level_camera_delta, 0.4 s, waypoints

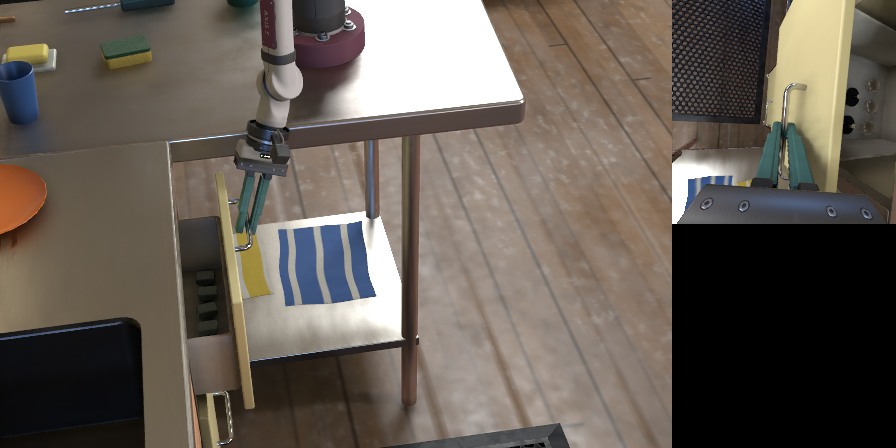R -185 1119 1426, -27 91 -32, -93 -33 -15, 9. Camera 1245, -2 62 79, 100 3 0

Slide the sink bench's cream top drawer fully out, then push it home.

R644501523500499496491
